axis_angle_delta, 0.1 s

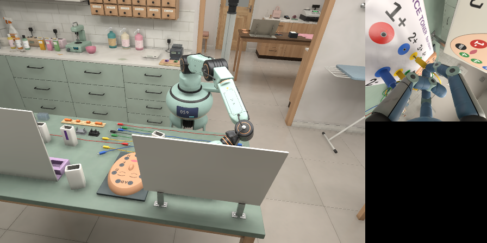R 697 87 101, 38 -74 -55, 27 -48 84, 13, tips 0 29 102, 7 4 143, -6 4 143. Base. Camera 1378 95 755, -84 -8 -54, -12 99 4

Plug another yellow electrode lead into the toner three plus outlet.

position: -0.1 0.1 -0.6; rotation: 0.54 0.84 -0.02 0.1; gripper: 0.0; thumb: 0.0 0.0 0.0; index: -0.9 -0.3 -0.5; middle: 0.9 -0.3 -0.5
base: 0.0 0.0 0.0
